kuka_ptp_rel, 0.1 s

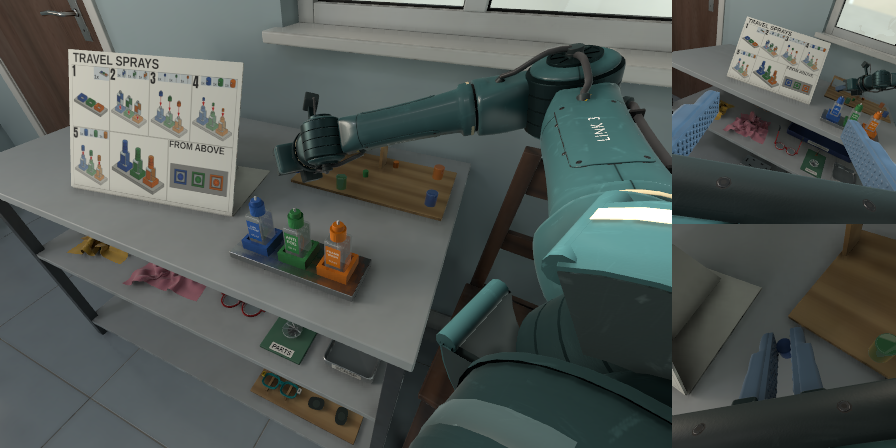R joints 108 63 -122 105 -142 54 85, 593 -388 91, 75 -26 -61, -33 -94 0, 13. L joints 5 34 54 134 -73 83 -16, 342 312 284, 71 -70 -7, -70 -71 3, 110. Torso joints 254. Base. Head -41 40. Camera 93 -56 431, 58 -50 -64, -66 -75 0

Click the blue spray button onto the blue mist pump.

R: PTP_REL {A1 1.46, A2 2.08, A3 0.59, A4 4.04, A5 0.96, A6 0.10, A7 -2.78}
R: GRIP(0.5)
